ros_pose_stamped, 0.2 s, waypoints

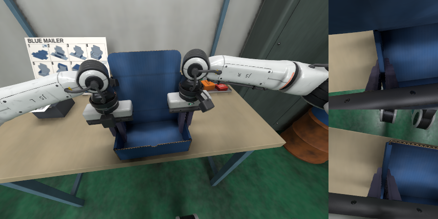R 425 -122 36, -1 0 -100, -2 100 0, 9. L 419 119 24, 0 0 -100, 2 -100 0, 9. Base. Head -7 44. Camera 151 -11 415, 72 -9 -69, -13 -99 0
right_pose: {position: {x: 0.4250, y: -0.1215, z: 0.0355}, orientation: {x: 0.009, y: -1.000, z: -0.002, w: 0.003}}
right_gripper: {position: 0.0090}
left_pose: {position: {x: 0.4194, y: 0.1186, z: 0.0238}, orientation: {x: 1.000, y: 0.009, z: 0.000, w: 0.000}}
left_gripper: {position: 0.0090}
base: {forward: 0.0000, left: 0.0000, turn_left: 0.000}
head: {pan: -0.126, tilt: 0.762}

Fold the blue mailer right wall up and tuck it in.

right_pose: {position: {x: 0.4249, y: -0.1203, z: 0.0355}, orientation: {x: 0.011, y: -1.000, z: 0.002, w: 0.002}}
right_gripper: {position: 0.0000}
left_pose: {position: {x: 0.4197, y: 0.1194, z: 0.0219}, orientation: {x: 1.000, y: 0.010, z: 0.000, w: 0.000}}
left_gripper: {position: 0.0000}
base: {forward: -0.0001, left: 0.0001, turn_left: 0.000}
